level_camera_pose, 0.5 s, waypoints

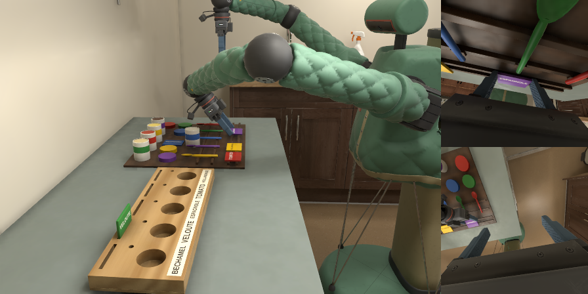R 6 135 1605, 0 100 0, 7 0 100, 110. L 31 400 1324, 61 79 -5, 7 0 100, 69. Base. Camera 429, 0 34 94, 100 1 0
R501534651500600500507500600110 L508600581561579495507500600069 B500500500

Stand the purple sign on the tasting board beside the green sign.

L506597577558581496507500600059
